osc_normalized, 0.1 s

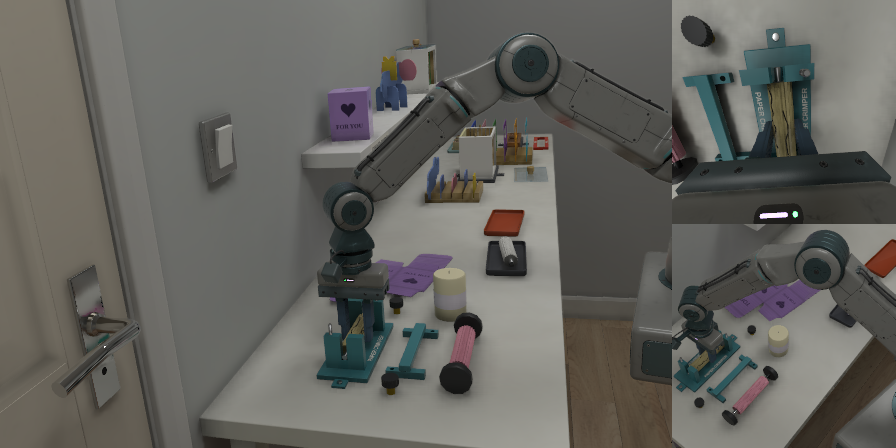R 590 297 33, 1 0 -100, 98 18 1, 29. Base. Camera 122 1201 543, 46 -84 -30, -89 -45 -8

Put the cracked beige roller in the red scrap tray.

[0.000, 0.001, 0.028, 0.000, 0.000, 0.000, 1.00, 0.000, 0.000, 0.000]
